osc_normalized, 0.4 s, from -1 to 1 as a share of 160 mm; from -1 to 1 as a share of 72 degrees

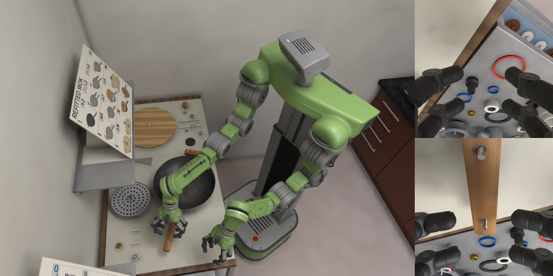R 677 26 120, 28 27 -92, -69 73 0, 46, tips 18 -31 131, 18 31 131, -18 31 130, -18 -30 130. L 579 208 157, 39 4 -92, -11 99 0, 39, tips 18 27 147, 18 -28 147, -18 -27 146, -18 27 147. Base. Camera 832 475 1327, -38 -50 -78, -82 58 2

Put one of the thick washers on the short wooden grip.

[-0.066, -0.142, 0.007, -0.031, 0.010, -0.007, 0.37, 0.000, 0.014, 0.005, 0.000, -0.012, -0.001, 0.000, -0.007, 0.003, 0.000, 0.010, 0.005, 0.000, 0.000, 0.000, 0.000, 0.000, 0.000, 0.38, 0.000, 0.000, 0.000, 0.000, 0.000, 0.000, 0.000, 0.000, 0.000, 0.000, 0.000, 0.000, 0.000, 0.000, 0.000]
